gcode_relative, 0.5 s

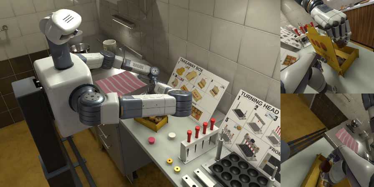R 440 58 91, 0 0 -100, -28 96 0, 21, tips 15 22 124, 15 71 125, 6 45 64, -10 42 57, -22 41 52. L 541 112 41, -33 -11 -94, 15 97 -16, 54, tips 15 0 124, 15 -95 126, 6 -43 74, -10 -40 66, -22 -39 59. Base. Camera -112 -909 953, 41 73 -55, 85 -52 -6

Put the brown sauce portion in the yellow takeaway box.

T1 G91 G1 X-0.1 Y0.8 Z-40.7 A0.0 B0.0 C0.0 S5.9
